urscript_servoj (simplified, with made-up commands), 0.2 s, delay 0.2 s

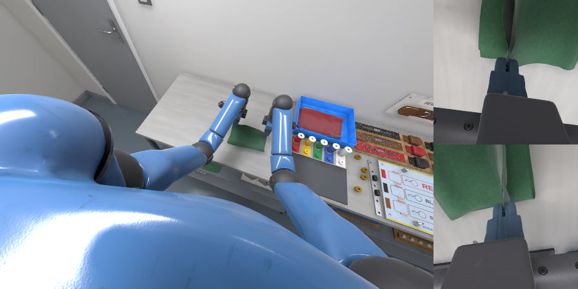R joints -15 32 78 0 -110 -74, 595 -74 881, 0 0 -100, 100 0 0, 2. L joints -12 31 79 0 -110 -78, 598 105 882, 0 0 -100, -100 0 0, 2. Torso joints 657. Base. Camera 89 23 1564, 44 17 -88, 36 -93 0
right: servoj([-0.2686, 0.5582, 1.3527, -0.0026, -1.9120, -1.2987])
right: rq_move(249)
left: servoj([-0.2114, 0.5435, 1.3800, -0.0031, -1.9226, -1.3630])
left: rq_move(249)
set_torso([0.657])
set_base([0.000, 0.000, 0.0000])

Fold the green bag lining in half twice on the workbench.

right: servoj([-0.2572, 0.6166, 1.1449, -0.0028, -1.7610, -1.3097])
right: rq_move(184)
left: servoj([-0.1987, 0.6037, 1.1597, -0.0030, -1.7629, -1.3752])
left: rq_move(184)
set_base([0.000, 0.000, -0.0001])
